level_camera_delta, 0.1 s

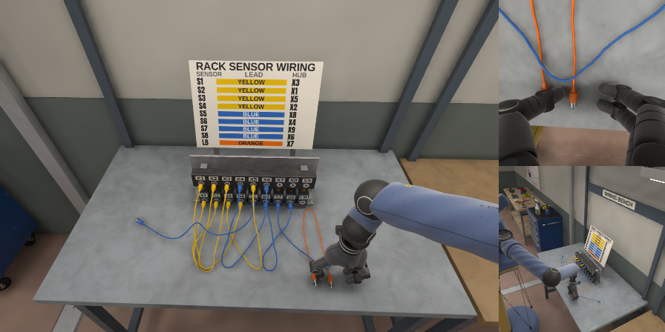R 263 835 369, 0 100 -1, 100 0 -2, 55, tips 0 -41 169, 15 36 166, -15 37 167. Base. Camera 853, 0 70 72, 100 0 0

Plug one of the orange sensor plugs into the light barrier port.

R500508500500500500483t500509490i500491494m500491494 B500500500
